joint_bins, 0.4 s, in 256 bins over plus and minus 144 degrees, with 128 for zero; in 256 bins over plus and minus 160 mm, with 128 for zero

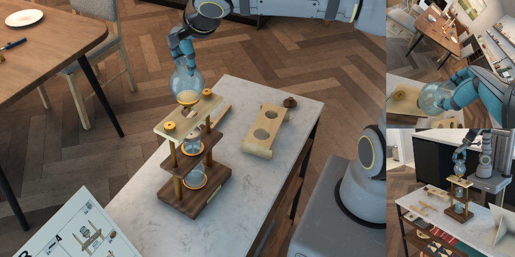R joints 56 -1 72 91 -28 64 52, 488 59 418, 0 0 -100, 87 -49 0, 34, tips 13 12 105, 18 60 105, 3 59 105. Torso joints 574. Base. Camera 117 589 843, 41 -60 -69, -85 -52 -5

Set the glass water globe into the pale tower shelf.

128 127 127 129 129 127 128 63 128 128 128 128 128 128 128 128 128 128 128 128 128
